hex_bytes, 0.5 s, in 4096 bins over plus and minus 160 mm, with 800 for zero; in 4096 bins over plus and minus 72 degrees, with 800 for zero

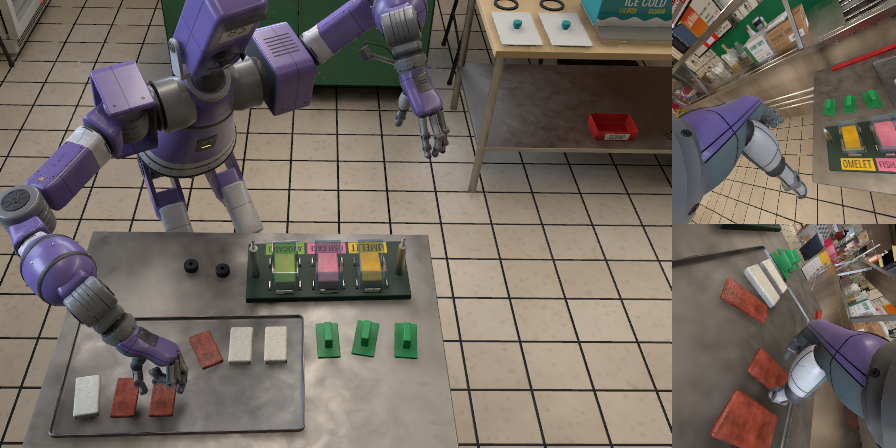R -299 1163 734, 1 93 -37, 100 0 3, 34, tips 15 13 124, 15 81 125, 6 43 74, -10 41 66. L 185 887 1165, 0 100 0, -50 0 87, 96, tips 15 12 123, 21 -106 124, 4 -106 125, -13 -107 122. Base. Camera 2019, 2 70 71, 100 -3 0

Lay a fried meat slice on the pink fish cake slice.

8428048AC8038067FFBB38008308008037BC8018008007F38008007F3800800800800800800000800800800800800800800800800800800800800800800
